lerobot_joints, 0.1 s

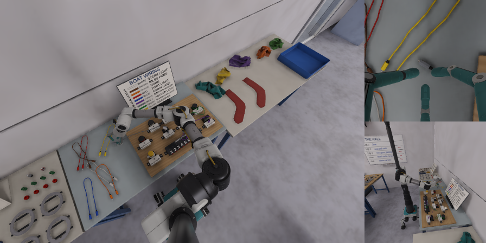R joints 70 18 -85 69 -102 53 -13, 641 133 56, 24 44 -87, -41 -76 -50, 24, tips 0 -18 200, 16 9 199, -16 9 200. Torso joints 450. Base. Camera 34 -43 1104, 38 -27 -89, -59 -81 0
{"j1.pos": 70.2, "j2.pos": 17.6, "j3.pos": -84.7, "j4.pos": 68.6, "j5.pos": -101.6, "j6.pos": 53.0, "j7.pos": -12.6, "grip.pos": 14, "thumb_x.pos": 0.0, "thumb_y.pos": -18.2, "thumb_z.pos": 200.0, "index_x.pos": 16.0, "index_y.pos": 8.8, "index_z.pos": 199.2, "middle_x.pos": -15.8, "middle_y.pos": 9.3, "middle_z.pos": 199.8, "t1.pos": 450.2, "forward.pos": 0.0, "left.pos": 0.0, "turn_left.pos": 0.0}

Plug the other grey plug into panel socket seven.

{"j1.pos": 65.9, "j2.pos": 19.0, "j3.pos": -82.5, "j4.pos": 67.4, "j5.pos": -99.0, "j6.pos": 46.8, "j7.pos": -21.0, "grip.pos": 14, "thumb_x.pos": 0.0, "thumb_y.pos": -18.4, "thumb_z.pos": 200.0, "index_x.pos": 15.9, "index_y.pos": 8.8, "index_z.pos": 199.3, "middle_x.pos": -15.7, "middle_y.pos": 9.3, "middle_z.pos": 199.8, "t1.pos": 450.1, "forward.pos": 0.0, "left.pos": 0.0, "turn_left.pos": 0.0}
